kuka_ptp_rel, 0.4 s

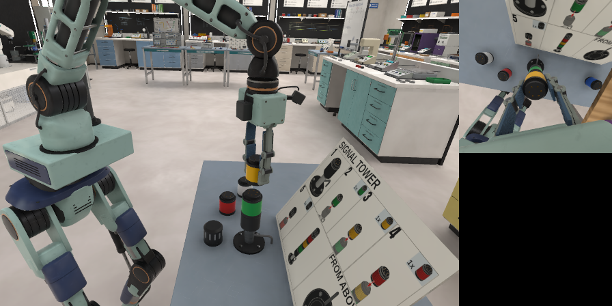R joints 0 32 16 86 -10 62 -38, 565 104 219, 1 0 -100, 82 -57 1, 48. Torso joints 371. Base. Camera 772 -422 524, -42 80 -43, 88 48 3

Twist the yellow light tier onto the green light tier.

PTP_REL {A1 0.23, A2 1.35, A3 -0.46, A4 2.79, A5 -0.48, A6 -4.11, A7 0.04}
GRIP(38.3)
